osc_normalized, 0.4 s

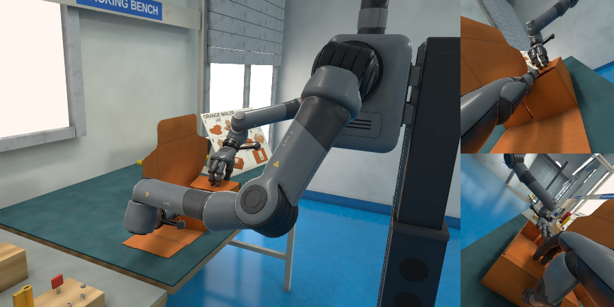R 489 -136 895, 2 32 -95, 6 95 32, 54, tips 17 13 123, 27 82 125, 6 85 125, -13 40 67. L 498 111 831, -2 -54 -84, -28 81 -52, 27, tips 60 -102 74, 33 -139 101, 6 -153 101, -22 -145 96. Base. Camera -16 931 1299, 39 -89 -24, -91 -41 4

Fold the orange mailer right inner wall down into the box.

[0.000, -0.002, -0.019, -0.196, 0.008, 0.000, -0.04, 0.001, 0.022, 0.000, -0.001, 0.023, 0.000, 0.000, 0.023, 0.000, 0.000, 0.000, 0.000, 0.000, 0.000, 0.000, 0.000, 0.000, 0.000, 0.43, -0.011, 0.000, 0.000, 0.000, 0.000, 0.000, 0.000, 0.000, 0.000, 0.000, 0.010, 0.012, 0.000, 0.000, 0.000]
